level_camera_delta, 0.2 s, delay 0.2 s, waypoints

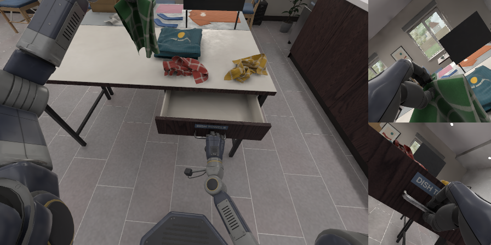R 116 612 387, 6 61 79, 5 -79 61, 0, tips 15 41 123, 21 49 125, 5 46 123, -12 48 121, -28 55 109. L -182 161 684, 11 77 63, -13 64 -76, 0, tips 16 -46 121, 21 -60 125, 4 -59 124, -13 -55 122, -27 -57 109. Base. Head 5 52. Camera 1302, 0 79 61, 100 0 0

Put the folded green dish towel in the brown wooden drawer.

R498498477500500500500t505529485i498481491m500495497r500496498l502497499 L500499499500500500500t502489495i499510497m500503498r500500500l500500500 B500500500
